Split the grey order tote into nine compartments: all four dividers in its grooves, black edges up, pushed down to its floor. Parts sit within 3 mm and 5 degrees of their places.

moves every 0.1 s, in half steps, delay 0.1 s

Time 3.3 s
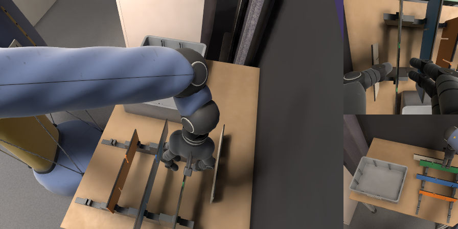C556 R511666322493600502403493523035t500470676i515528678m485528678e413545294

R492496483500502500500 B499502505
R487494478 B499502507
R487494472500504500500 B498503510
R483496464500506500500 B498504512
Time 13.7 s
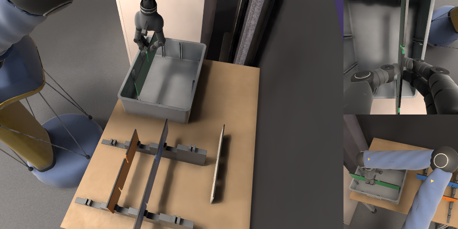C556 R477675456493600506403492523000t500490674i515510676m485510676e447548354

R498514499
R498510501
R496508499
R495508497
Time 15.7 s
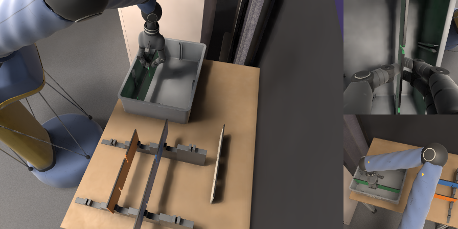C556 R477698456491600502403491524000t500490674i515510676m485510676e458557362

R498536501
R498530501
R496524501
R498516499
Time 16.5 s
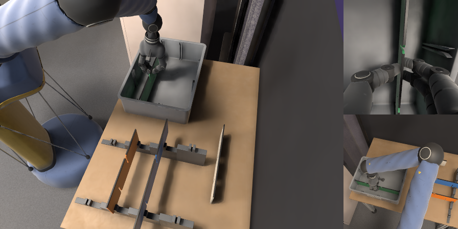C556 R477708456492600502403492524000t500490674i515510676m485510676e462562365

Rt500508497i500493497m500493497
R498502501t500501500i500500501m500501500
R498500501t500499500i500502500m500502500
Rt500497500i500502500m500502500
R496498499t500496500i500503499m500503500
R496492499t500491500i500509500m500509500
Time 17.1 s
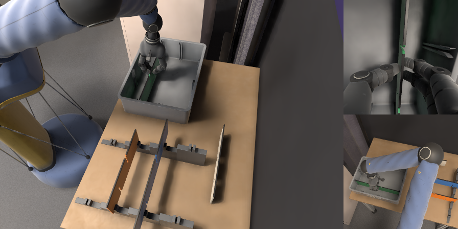C556 R477709456492600502403491524003t500487675i515513677m485513677e462562365

R496476501t500485501i500514501m500514501
R498460501i500513501m500512501
R498442501t500492501i500508501m500508501e483482485
R498428501t500496501e478476482
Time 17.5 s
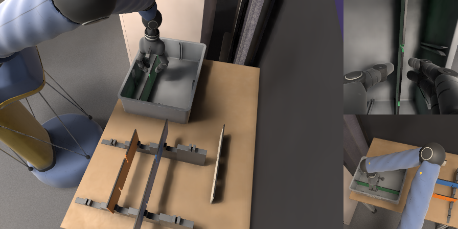C556 R477703456492600502403492524031t500473676i515526677m485526677e460560364

R497424497e472470482
R496426493e471470478
R491434471i500501500e468480458
R488448445
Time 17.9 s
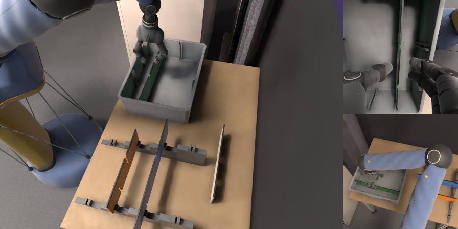C556 R477687454492600502403492524035t500470677i515528678m485528678e453553359

R484460421
R481468406m500501500
R481478402
R481484402e453532405
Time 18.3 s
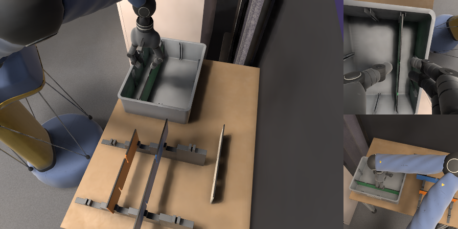C556 R473679435492600503403492524035t500470677i515528678m485528678e443552341

R481488400e452540407
R481490400e450544408
R479492399
R479494399
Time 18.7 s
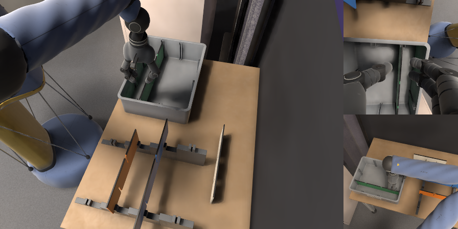C556 R470677413492600503403492524036t500470677i515528678m485529678e431561318

R481494406
R483494417
R487496426
R487498439e466544456
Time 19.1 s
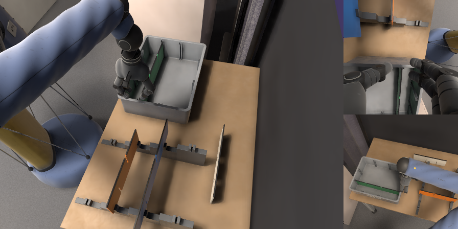C556 R466676393492600504403492524036t500470677i515528678m485529678e419574300

R489498447e465516470
R489498449e458492479
R489496447e451482481
R488496445498498499500e444474483
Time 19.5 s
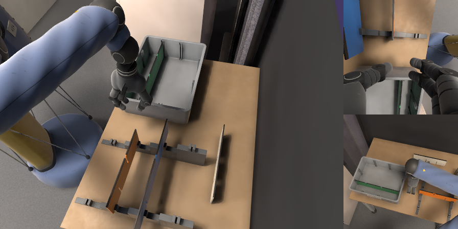C556 R464676381492600503403492524036t500470677i515528678m485529678e410580292

R488498445e441460488
R489498441e435444495
R486498430e422422506
R483498415e411416509
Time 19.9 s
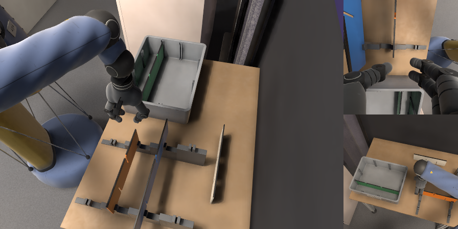C556 R462676368492600503403492523036t500470677i515528678m485529678e396570290

R480498406e413444500
R481502402e423476488
R481506400
R482508404
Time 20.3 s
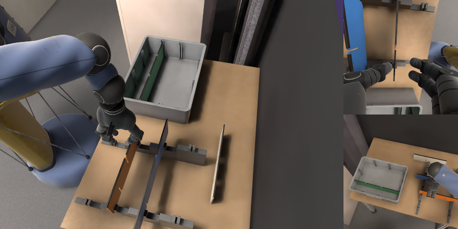C556 R458677347492600503403492523036t500470677i515529678m485529678e378558290

R486514422
R487518439
R491520464
R495520486
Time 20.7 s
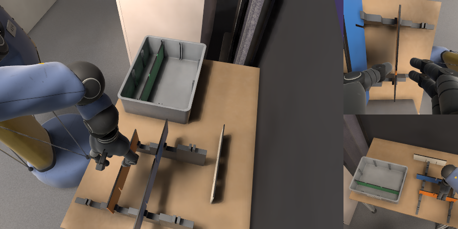C556 R456681330492600503403492523036t500470677i515529678m485529678e368556289

R498514499
hold
hold
R500508500499500498500t500502500i500499500m500499500
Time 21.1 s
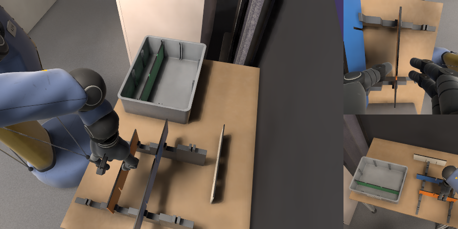C556 R455684330492600502403492523036t500470677i515529678m485529678e368557288

R504522499
R504536499t500510497i500493498m500493498
R502544501t500505500i500496500m500496500
R500542500i500496501m500497501
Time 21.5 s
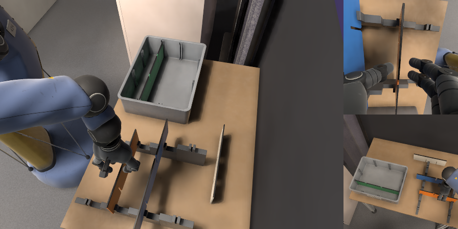C556 R457691329493600502403493523026t500476675i515525677m485525677e370560287

R498534501t500502501i500494501m500494501
R498522501t500504501i500496501m500496501
R498514501i500495500m500495500
Rt500501500i500498500m500498500
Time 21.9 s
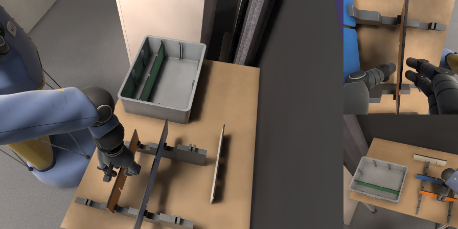C556 R457698329493600502403493523018t500479677i515520678m485520678e373564286

Rt500507497i500493498m500493498
R498496501t500504500i500496500m500496500
Rt500504500i500495500m500495500
Rt500502502i500497501m500497501
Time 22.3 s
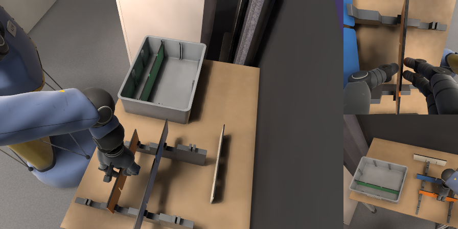C556 R457699329493600502403493523008t500485676i515515678m485515678e374564285

Rt500504500i500495500m500495500
Rt500504500i500495500m500495500
Rt500505500i500495500m500495500
Rt500505498i500496498m500497498
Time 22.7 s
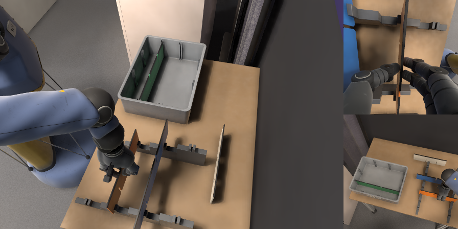C556 R457699329493600502403493523001t500487677i515511679m485511679e374564285

Rt500513493i500490495m500491495
Rt500520489i500484492m500485492
Rt500521488i500483491m500483492
Rt500521489i500483492
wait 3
R498482501
R498464501
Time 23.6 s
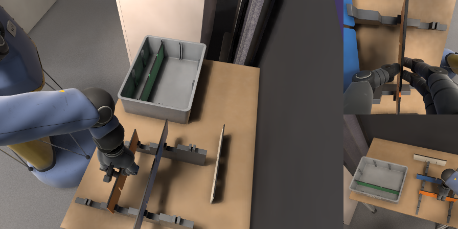C556 R457699329493600502403493523000t500489676i515510678m485510677e374564285

R498448501
R497438503500502500500
R502438517500506500500
R507440535500510500500
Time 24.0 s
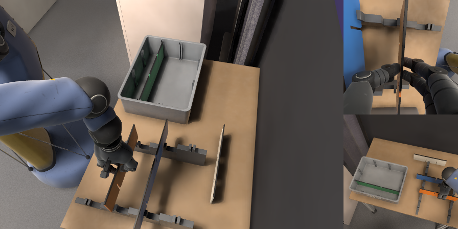C556 R457689329493600502403493524000t500489676i515510678m485510677e370559287

R513450559500516500500
R520458580500520500500
R524468595499524502500
R527474602499526502500
